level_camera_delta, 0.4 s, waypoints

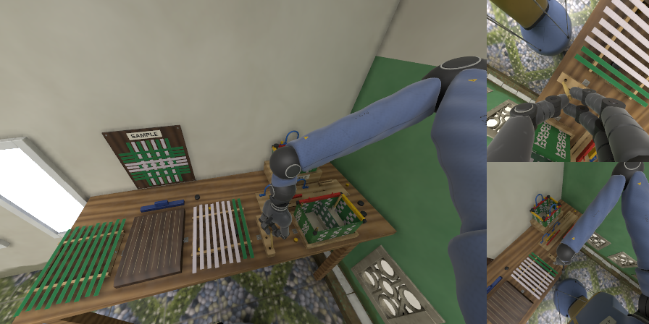R 120 645 326, 0 100 0, -67 0 74, 0, tips 0 -9 175, 15 12 178, -15 2 174. Base. Camera 826, 0 65 76, 100 0 0

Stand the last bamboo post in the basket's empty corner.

R529430505502519501500t500515492i500482492m500494497 B500500500
